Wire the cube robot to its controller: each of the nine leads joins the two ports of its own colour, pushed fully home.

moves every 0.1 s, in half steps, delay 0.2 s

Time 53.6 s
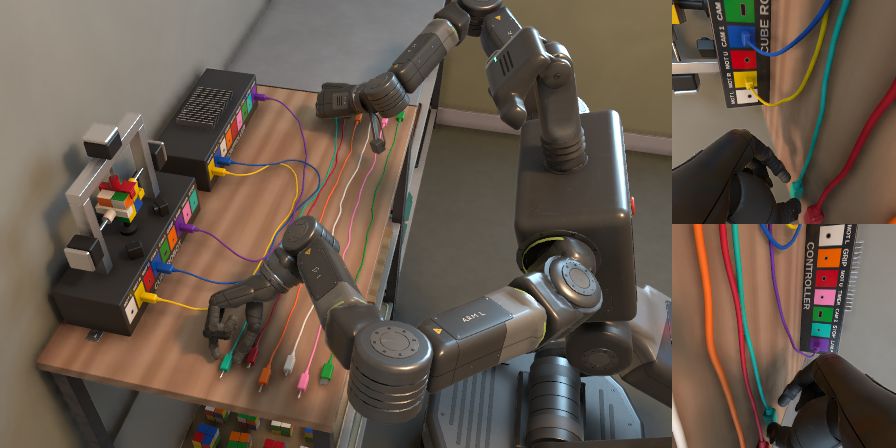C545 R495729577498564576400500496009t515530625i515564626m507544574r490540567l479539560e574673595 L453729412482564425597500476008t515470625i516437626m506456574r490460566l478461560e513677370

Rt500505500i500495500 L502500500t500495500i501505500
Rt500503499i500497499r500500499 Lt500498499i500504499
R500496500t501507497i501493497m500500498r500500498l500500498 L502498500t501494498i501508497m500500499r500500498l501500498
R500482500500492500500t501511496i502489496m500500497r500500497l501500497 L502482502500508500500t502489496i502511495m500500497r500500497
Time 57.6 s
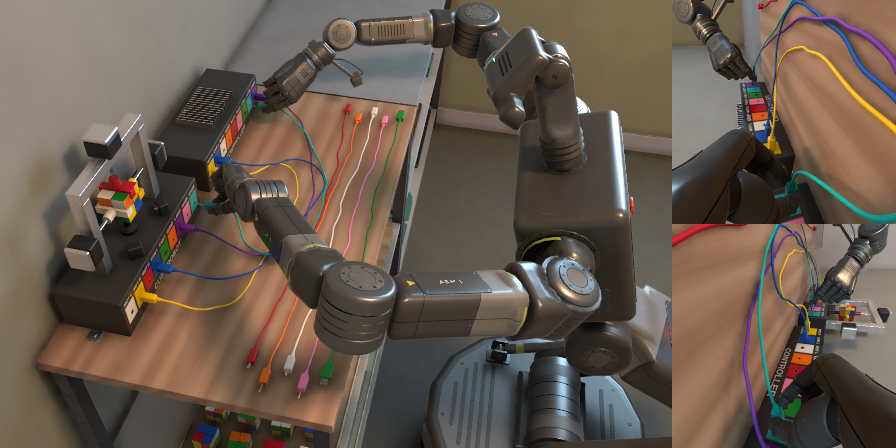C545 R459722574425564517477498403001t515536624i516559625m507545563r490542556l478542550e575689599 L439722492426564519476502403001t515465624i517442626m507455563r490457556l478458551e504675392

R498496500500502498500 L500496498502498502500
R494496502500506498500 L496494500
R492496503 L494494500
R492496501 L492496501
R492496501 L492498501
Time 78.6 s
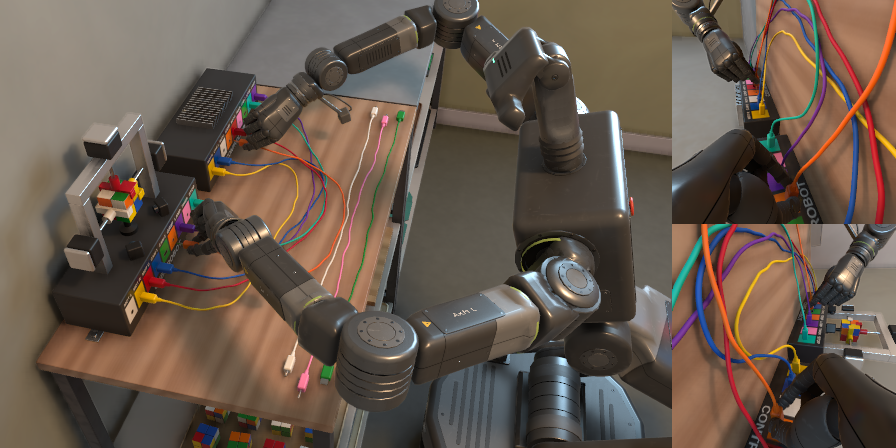C545 R451722541426564518475498403002t516535624i516559626m506545564r490542557l478541552e561678589 L434722467426565518479502402004t515469624i516445626m506455564r490457557l478459552e510679375

Ri501495498m500500502
Rt500505498l500500501
hold
hold
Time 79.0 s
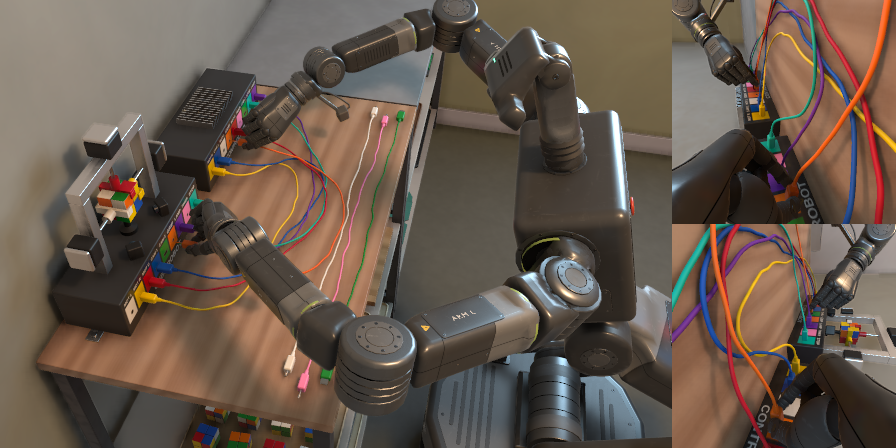C545 R451722541425564516477498403002t516534625i516558626m506544566r490542559l479541553e561680589 L433722468426564519477502403003t515469624i516445626m506456566r490458559l478460553e509681375

hold
R504498498
L504496500
hold
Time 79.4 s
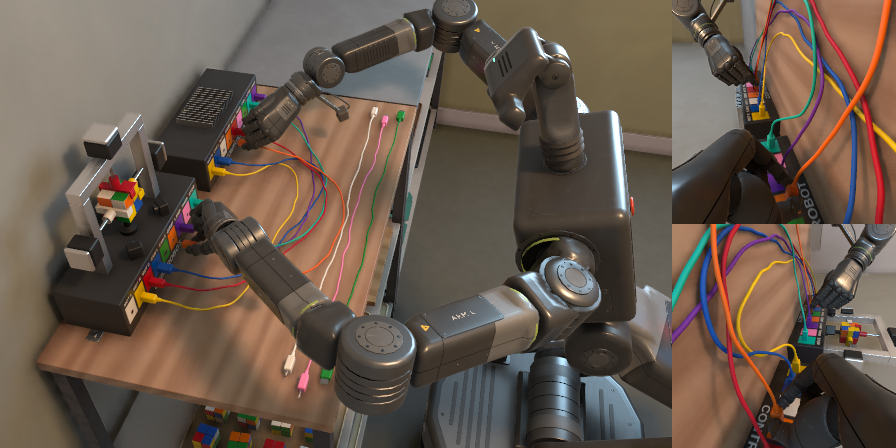C545 R451722541425564516477498403002t516534624i516558625m506544567r490542559l478541554e561680589 L433722468426564519477502403003t515469624i516445626m506456566r490458559l478460553e509681375

hold
hold
R498494500500496498500 L498496504500498496500
R494494502500494498500 L494494506500498494500
R490494503 L493494509500498494500
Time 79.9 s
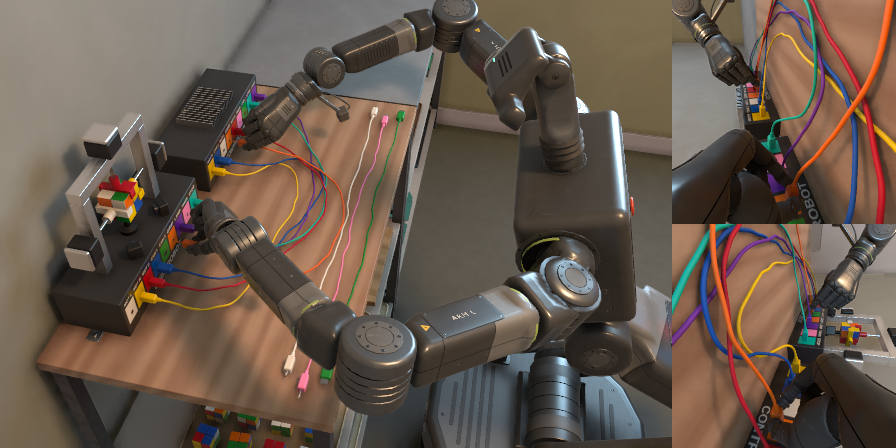C545 R451722541425564516477498403002t516534624i516558625m506544567r490542559l478541554e561680589 L433722468426564519477502403003t515469624i516445626m506456566r490458559l478460553e510681375

R492498503500498500500 L492496505
R492496501 L492496503
R494498502 L494498500
R496496502 L496498500
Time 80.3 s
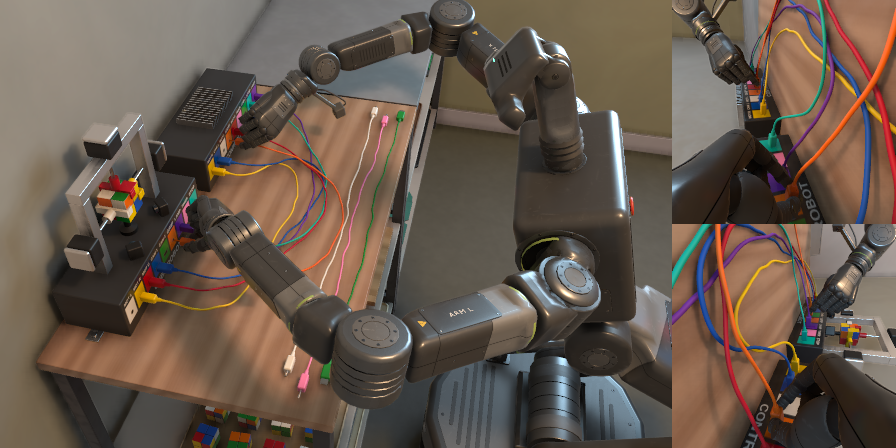C545 R449722541426565514480498402002t516534624i516558625m506544567r490542559l478541554e559682589 L432722469428567518478502402003t515469624i516445626m506456566r490458559l478460553e508681377

hold
Lt500494499i500506498
L500498500t500493498i501507497r500500499
Lt500492498i501508497m500499499l501499499
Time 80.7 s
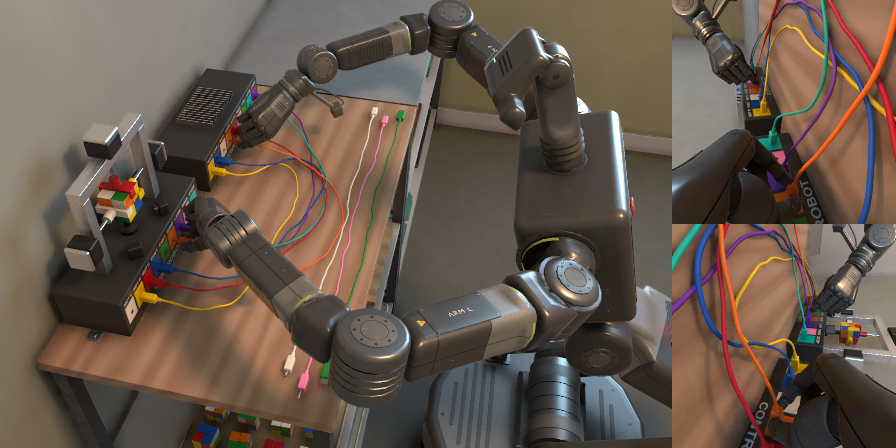C545 R448721542426565514480498402002t516534624i516558625m506544567r490542559l478541554e558683589 L431722469428567518478502402003t516469624i516445626m506456566r490458559l478460553e508681378

R496498500t500509498i501491497r500499501 L496498500t501483495i503516494
R492498503t501515496i502485495m500500499r500500499l501500500 L492500501t502472489i505526487
R486500505t501520493i503480492m500501498l500500499 L484500501t504466484i507533481m500500499r500499499l500500499
R483502509t502523491i504477490r500501498l500501498 L478500500m500500498r500499498
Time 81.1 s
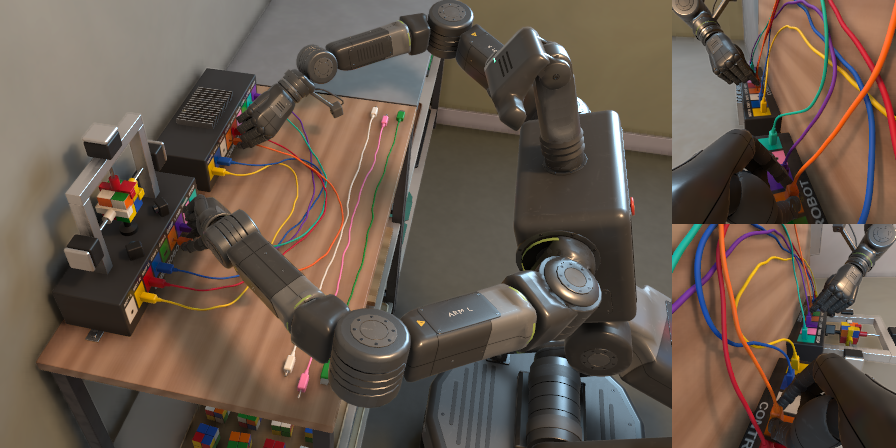C545 R448722542426565514480498402002t516535624i516558625m506544567r490542559l478541554e558683588 L431722469428567518478502402003t516468624i516445625m506455565r490458558l479459553e508681378

R481502512t502526488i505474487m500501498r500501498 L478500498t504466484i507534481
R481500513t502529487i506471485m500500498r500501498 L476500496l500499499
R483502511t502531485i505467482l500500499 L476504496
Rt503531484i506465480
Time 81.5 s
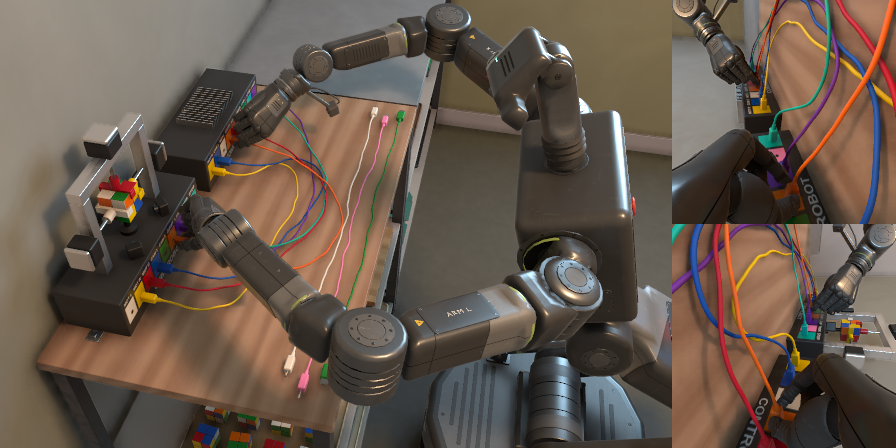C545 R446722543426565514480498402000t516536624i517558626m506545565r490542557l478542552e556685587 L429722470428567518478502403001t516466624i517445626m506455564r490457557l478459552e507683379

Ri507466481
Ri506466481
hold
hold
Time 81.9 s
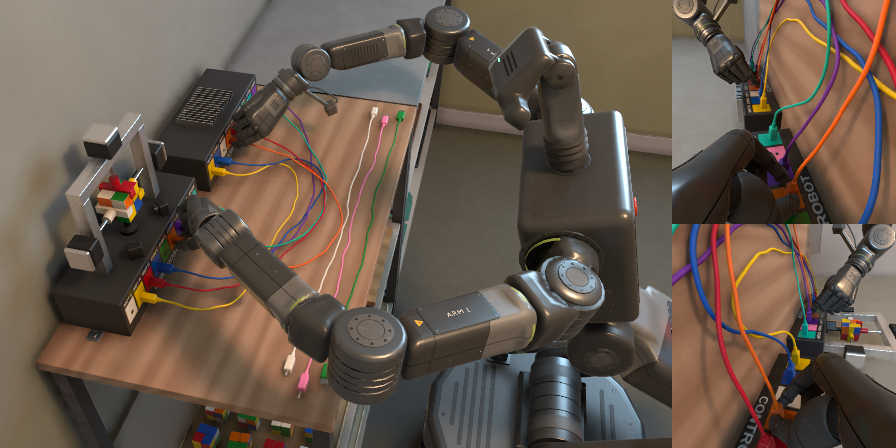C545 R445722543426566513481498402000t517538623i516559625m506545563r490543556l478542551e555686587 L428722470428567519477503403001t516466623i516445626m506455563r490457556l478458551e506684380

R485502513 L477502494
R483502515t501524490i504473487 L475502492t502475490i505528486
R492500507t500508498i501490497 L490500495t500491497i501510496
R504498498t500499500i499500500e508484503 L504500498t499501500i500500499e506484494
R506498498t499498500i499500500 L506500500t499502500i499500500
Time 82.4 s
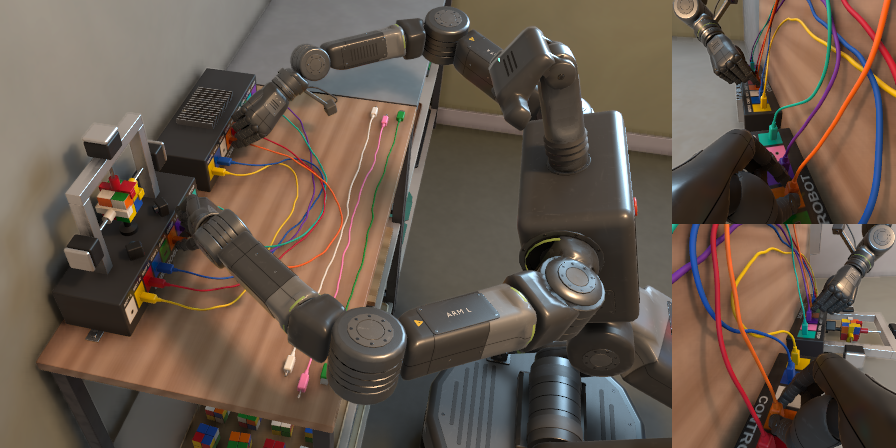C545 R445722543426566513481497402000t517538623i517559626m506545563r490543556l478542551e555686587 L428722470428567519477503403000t517465623i516444626m506455563r490457556l478458551e506685381

R506496498500502500500t500500499i500499500 L506496500500498502500t500501500
R508486495500510500500t500500499i500499500 L510486499500490502500t500501500i500501500
R512474495500520500500t500497500i500503499 L514474499500480500500t500504500i500497499
R519466492502528500500t499493501i499506499m500499505r500500503l500500502 L522466498498474500500t500508500i500491498m500499503r500501502l501502502
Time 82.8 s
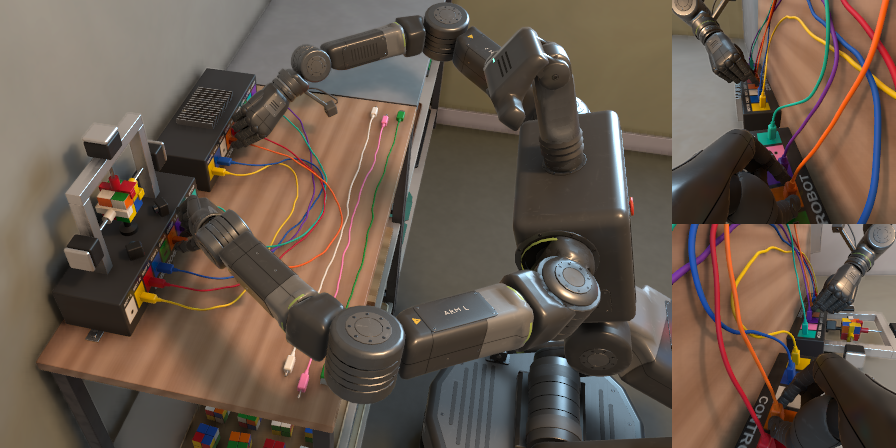C545 R445722543426566514480498402002t517535623i516561626m506545563r490543556l478542551e556684587 L427722470428567518478502402004t516468623i516442627m506455563r490457556l478458551e506682380

R525468492502530500500t498492501i499507499m500499504r500500504l501498505 L526468494498470500500t499506501i499490498m500501504r500502506l500501503
R528472494500532500500t499495501i499503500m500498505r500499503l501499503 L527472492498468500500t499502501i499494500m500501508r500502506l500501504e521432514
R538476499500534498500m500500506r500498506l501498505e520424474 L533476485500466500500t499498501i499499501r500501502l500501503e516466499
R548476504500534498500r500499504l501499504e528462498 L540476477500466500500m500499504r500501503l501503504e513494481
